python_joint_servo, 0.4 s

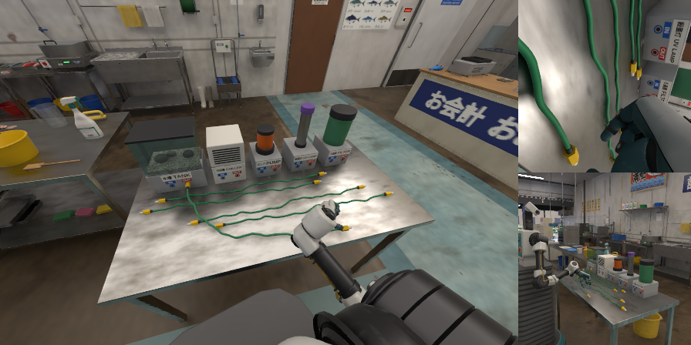R joints -17 24 123 -28 -90 0, 276 -459 69, -34 -71 -62, 94 -26 -22, 22, tips 15 21 124, 15 73 125, 6 43 74, -10 41 66, -22 39 60. Torso joints 354. Base. Head -24 42. Camera 81 -42 659, 66 -30 -69, -41 -91 1
arm.servo_j([-0.302, 0.414, 2.142, -0.483, -1.569, 0.005])
arm.gripper.move(0.022)
arm.move_thumb(0.015, 0.021, 0.124)
arm.move_index(0.015, 0.073, 0.125)
arm.move_middle(0.006, 0.043, 0.074)
arm.move_ring(-0.010, 0.041, 0.066)
arm.move_little(-0.022, 0.039, 0.060)
torso.move(0.354)
base.move(0.000, 0.000, 0.000)
head.move(-0.420, 0.733)

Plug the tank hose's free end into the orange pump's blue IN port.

arm.servo_j([-0.301, 0.413, 2.142, -0.485, -1.569, 0.003])
arm.move_thumb(0.015, 0.021, 0.125)
arm.move_little(-0.021, 0.039, 0.060)
base.move(-0.002, -0.009, -0.011)
head.move(-0.418, 0.733)
